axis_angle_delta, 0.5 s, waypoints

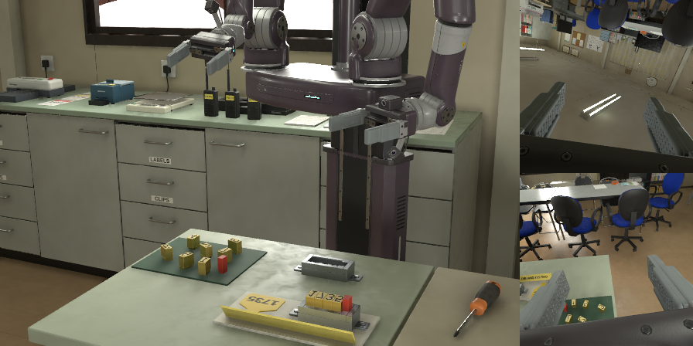R 393 -71 401, 91 30 -30, 35 -93 13, 94. L 343 357 304, 98 -17 -7, 16 98 -7, 94. Base. Camera 1354 1195 578, -65 -71 -26, -73 68 -1

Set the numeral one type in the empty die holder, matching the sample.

right position: -0.5 -0.8 0.1
left position: -0.5 -0.7 0.4
base: -5.7 -9.5 0.2
